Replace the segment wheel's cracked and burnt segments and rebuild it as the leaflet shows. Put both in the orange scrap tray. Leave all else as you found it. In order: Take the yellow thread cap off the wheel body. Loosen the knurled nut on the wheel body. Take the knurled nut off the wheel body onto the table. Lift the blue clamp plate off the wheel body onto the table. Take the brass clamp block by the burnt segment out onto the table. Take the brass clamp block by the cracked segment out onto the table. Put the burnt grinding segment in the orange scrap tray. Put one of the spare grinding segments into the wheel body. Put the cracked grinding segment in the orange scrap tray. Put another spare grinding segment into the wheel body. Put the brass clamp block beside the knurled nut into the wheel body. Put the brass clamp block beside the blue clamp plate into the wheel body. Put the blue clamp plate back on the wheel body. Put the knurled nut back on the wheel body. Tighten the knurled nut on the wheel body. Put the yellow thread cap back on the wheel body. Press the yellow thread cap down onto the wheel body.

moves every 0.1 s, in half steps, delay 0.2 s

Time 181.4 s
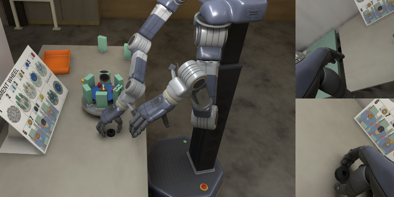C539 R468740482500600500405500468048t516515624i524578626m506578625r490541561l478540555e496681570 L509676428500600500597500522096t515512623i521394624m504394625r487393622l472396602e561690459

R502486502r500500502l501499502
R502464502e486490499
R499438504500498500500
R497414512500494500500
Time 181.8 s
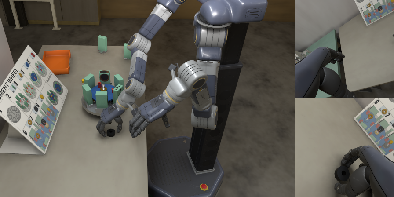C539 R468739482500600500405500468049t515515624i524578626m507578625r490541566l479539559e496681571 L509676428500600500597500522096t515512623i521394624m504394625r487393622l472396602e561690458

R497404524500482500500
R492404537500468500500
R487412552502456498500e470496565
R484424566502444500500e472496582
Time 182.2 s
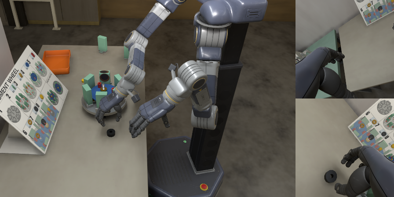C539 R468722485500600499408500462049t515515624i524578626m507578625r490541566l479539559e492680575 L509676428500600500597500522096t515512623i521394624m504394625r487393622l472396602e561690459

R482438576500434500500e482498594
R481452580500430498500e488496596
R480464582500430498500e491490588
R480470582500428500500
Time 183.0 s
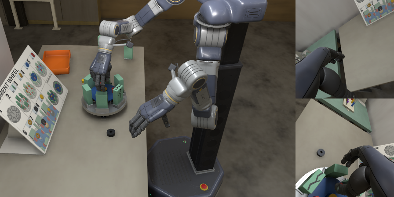C539 R459698516499600501478500402049t515515624i524578626m507578625r490541566l479539559e485677610 L509676428500600500597500522096t515512623i521394624m504394625r487393622l472396602e561690458

R492516535498470498500
R497508516500486498500
hold
hold
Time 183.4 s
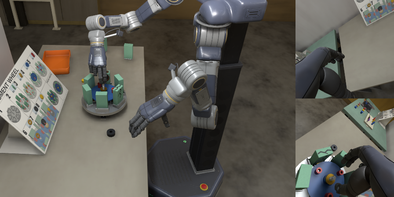C539 R456699528500600500515500401049t515515624i524578626m507578625r490541566l479539559e485674616 L508676428500600500597500522096t515512623i521394624m504394625r487393622l472396602e561690458

hold
R502526502
R503554505
R503568505500502502500e524522503
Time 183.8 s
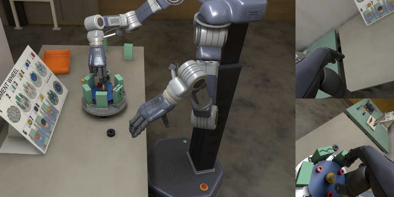C539 R456700529501600500517500401049t515515624i524578626m507578625r490541566l479539559e485674616 L509676428500600500597500522096t515512623i521394624m504394625r487393622l472396602e561690458

R502568502
R502556502
R503538503
R502518502
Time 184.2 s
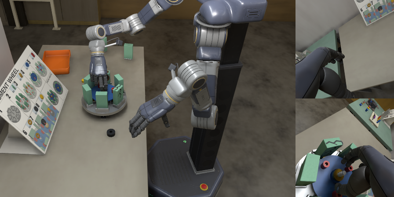C539 R456713529500600500516500401049t515515624i524578626m507578625r490541566l479539559e490679617 L509676428500600500597500522096t515512623i521394624m504394625r487393622l472396602e561690458

hold
hold
Rt500505500i500495500m500495500
hold
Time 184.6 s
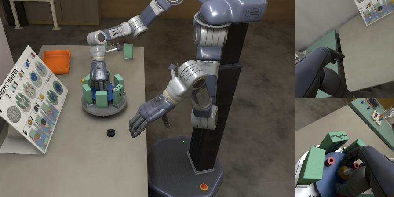C539 R456719529500600500516500401049t515515624i524578625m507578625r490541566l479539559e492681616 L509676428500600500597500522096t515512623i521394624m504394625r487393622l472396602e561690458

Rt500505500i500495500m500495500
Rt500504500i500495500m500495500
Rt500504500i500495500m500495500
Rt500504500i500494500m500495500
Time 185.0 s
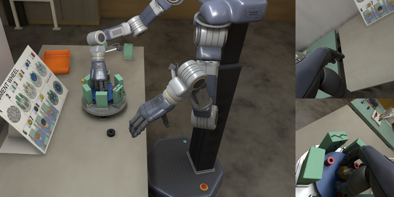C539 R456719529500600500516500401039t515519624i524573626m507573625r490541566l479539559e492681616 L509676428500600500597500522096t515512623i521394624m504394625r487393622l472396602e561690458

Rt500504500i500494500m499500500
Rt500505500i500499500
Rt501506499i499496499m500496499
Rt502516496i498491497m500491497r500500497l500500498
Rt503525492i498485496m500487496
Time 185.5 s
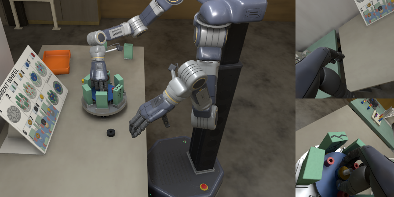C539 R456719529500600500516500401032t515523625i524569626m506570625r490541566l479539559e492681616 L509676428500600500597500522096t515512623i521394624m504394625r487393622l472396602e561690458

Rt503527491i498484495m499486495r500500497l501500497
R502490502t503528490i498483495m499486495r500500497
R502470500r500500497l501501498
R500442500500500500500r500500497l501501498
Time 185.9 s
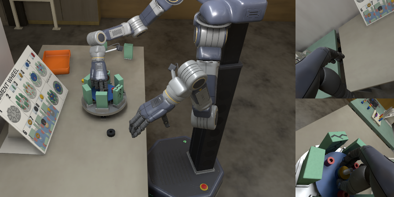C539 R456719529500600500516500401028t515525624i524568625m506568625r490540563l479539557e492681616 L509676428500600500597500522096t515512623i521394624m504394625r487393622l472396602e561690458

R502416500r500500497l500500498
R503404507t502527491l500500498e464462507
R501408515500498500500r500501497l500500498
R498428538500496500500
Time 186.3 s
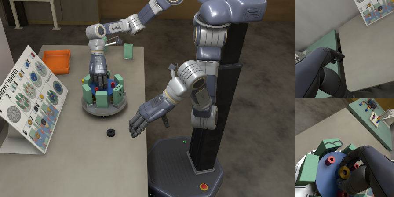C539 R456708529500600500516500401027t515526624i524568625m505568625r490540560l479540554e488677616 L508676428500600500597500522096t515512623i521394624m504394625r487393622l472396602e561690458

R497452571500494500500
R494474595500492500500r500501498l500501499
R493492607500492500500e533502554
R493506609500492498500e540506554
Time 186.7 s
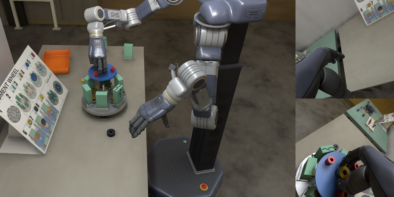C539 R455692538500600501519501402027t515526624i524567625m505568625r490541557l479540552e485672622 L508676428500600500597500522096t515512623i521394624m504394625r487393622l472396602e561690458

R494520605500492498500e544510544
R494540595500492500500m501486495r499501500l500501500e546514534
R496560583500492500500e548518525
R497576569500494500500e544522514
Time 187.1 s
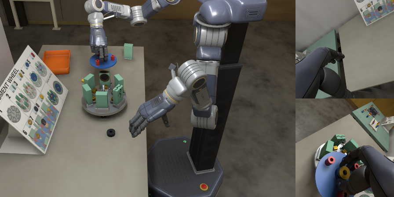C539 R453693561500600500525500403027t515525624i524567625m505568625r490542556l478541551e494674633 L509676428500600500597500522096t515512623i521394624m504394625r487393622l472396602e561690458

R497588551500496500500e538524502
R499598535502496500500e532524495
R501600523e525522489
R501596515e519520486
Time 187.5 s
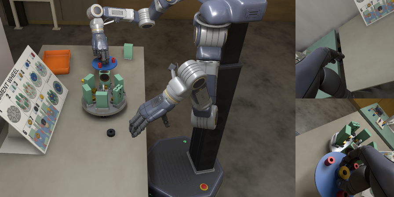C539 R452710576500600499529499404027t515525624i525567625m506568625r489543556l478542551e505679636 L509676428500600500597500522096t515512623i521394624m504394625r487393622l472396602e561690458

R500590508500500500500e514516483
R503570503e507512485
R504542501
R502520500
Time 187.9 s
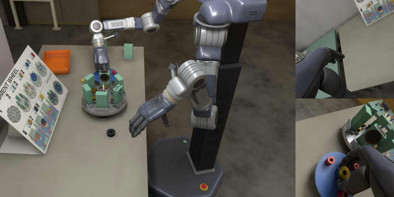C539 R451733580500600500530500405027t515525624i525567625m506568625r489543556l478542551e510684633 L508676428500600500597500522096t515512623i521394624m504394625r487393622l472396602e561690458

hold
hold
hold
R502500500t501521494i498489497m499489496
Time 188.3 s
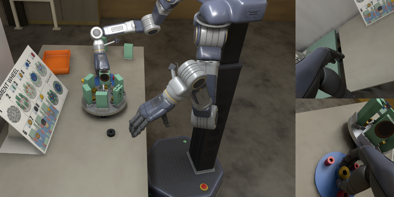C539 R452739580500600500530500405027t515525624i525567625m506567625r489543556l478542551e510685632 L509676428500600500597500522096t515512623i521394624m504394625r487393622l472396602e561690458

Rt500507498i499496499m500496499
Rt500499500i500501500m500501500
Rt500498500i500502500m501502500
Rt500498500i500503500m500504500
Rt500497500i500504500m500504500
Rt500492500i500509500m500510500r500499502l501498502
Rt500492500i499507500m500510500r500498506l501498503
Rt500495500i499506500m500508500r500500505l500498506
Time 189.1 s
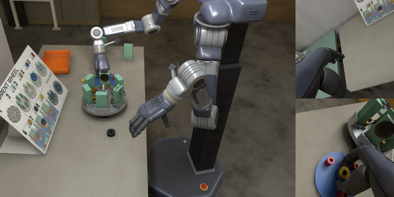C539 R452739580500600500530500405035t515521624i525571625m506571625r489543556l478542551e510685632 L509676428500600500597500522096t515512623i521394624m504394625r487393622l472396602e561690458

Rt500499500i499502500m500504500r500500503l500499504
Rt500502500i499500500r500500502
Ri500499500r500500502l501500502
R502498500m500499500r500500502
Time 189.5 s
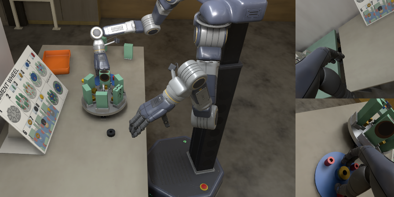C539 R452739580500600500530500405050t515514624i524578625m506581625r490542562l478539557e510685632 L509676428500600500597500522096t515512623i521394624m504394625r487393622l472396602e561690458

R502488500r500500502l501500502
R502478500t500502500i500499500m500499500r500499502
R502472502t501509499i500495499m500496499r500499500l500501500
R502470500t500499500i500499500m500497500r500499501l500500501
R502480500t500497500i500501500
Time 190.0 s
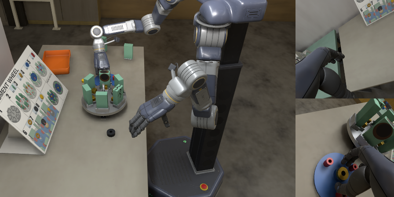C539 R452737580500600500531500405047t515517624i524577625m506580625r490541565l479539559e510684632 L509676428500600500597500522096t515512623i521394624m504394625r487393622l472396602e561690458

hold
hold
hold
hold
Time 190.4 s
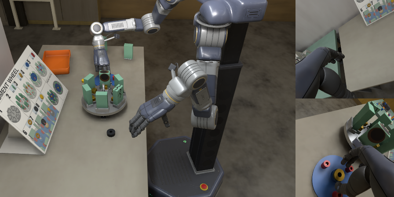C539 R452733580500600500530500405046t515516624i524577625m506577625r490540566l479539560e510684633 L509676428500600500597500522096t515512623i521394624m504394625r487393622l472396602e561690458

Rt500497501i499505501m500495498
Rt500488502i497514502m499480487
Rt500480500i495521500m499472472
Rt500479498i494518498m500474459
Rt500483497i494514497m501487465
Rm501498483
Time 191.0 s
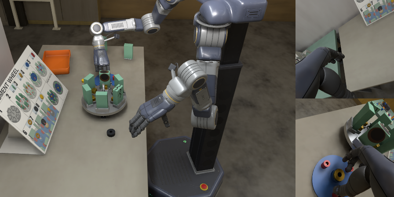C539 R452733580500600500530500405055t515505626i521591627m505557610r490540566l479539560e510684633 L509676428500600500597500522096t515512623i521394624m504394625r487393622l472396602e561690458

Rm500499494
Ri500501500m500499497
Rm500499497
R502496500t500509501i500496501
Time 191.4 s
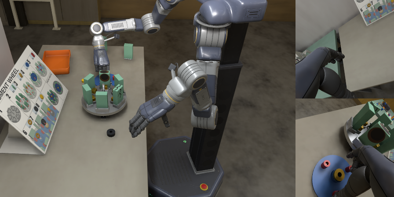C539 R452733580500600500530500405072t515488623i515605624m506544577r490540566l479539560e510684633 L509676428500600500597500522096t515512623i521394624m504394625r487393622l472396602e561690458

R502476500500498500500t500517502i500488502
R500452498500496500500t500516501i500488501
R502430490500488500500t500513500i500493499
R504416480502478498500t500512500i500497498e452466512
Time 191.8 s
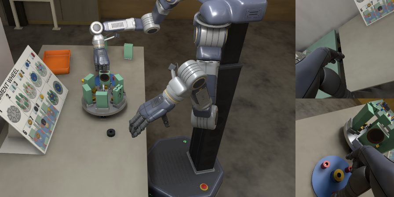C539 R452731580500600500531500405059t515497624i515597626m506543574r490540566l479539560e510683633 L509676428500600500597500522096t515512623i521394624m504394625r487393622l472396602e561690458

R505414466502466498500t500513500i500493499e430452503
R506420454502452498500t500512500i500489500
R507434446504442499500t500509500i500488500
R508448442504436499500t500501500i500488500e407428468
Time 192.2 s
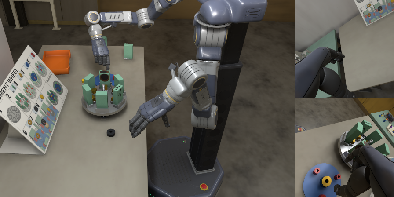C539 R452713576500600501546501411037t515514625i515588625m506543574r490540566l479539560e500676635 L509676428500600500597500522096t515512623i521394624m504394625r487393622l472396602e561690458

R509462440502436498500t500501500i500495500e407410466
R508472442504436499500t500501500i500495500e416410451
R508478442504436501500t500507499i500493499m500500499l500500499e428420433
R508480442502436500500t500502500i500498500m500501500e439422421
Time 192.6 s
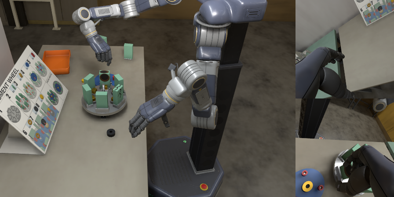C539 R453701563500600505582503443024t515520625i515574626m506543574r490540566l479539560e480661628 L508676428500600500597500522096t515512623i521394624m504394625r487393622l472396602e561690458

R508486442502436500500m500500501e451428412
R508492444503440503500t500498500m500500501l501500500e464438408
R507506457503452503500e480462422
R506516471502464502500e492488443
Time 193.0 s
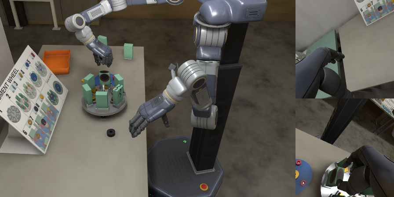C539 R455697550496600506599504490019t515524624i515571625m506544574r490540566l478539559e466643611 L509676428500600500597500522096t515512623i521394624m504394625r487393622l472396602e561690458

R505512487500480500500
R502504498
hold
hold
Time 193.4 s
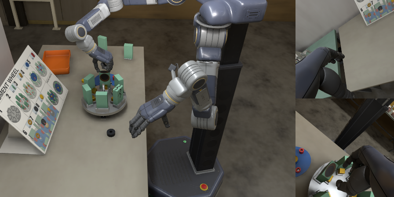C539 R456699542493600507598505518020t515522624i515571626m506543575r490540566l479539559e463638598 L509676428500600500597500522096t515512623i521394624m504394625r487393622l472396602e561690458

R501522504500502502500
R501546504
R501560504
R503566503e508528490
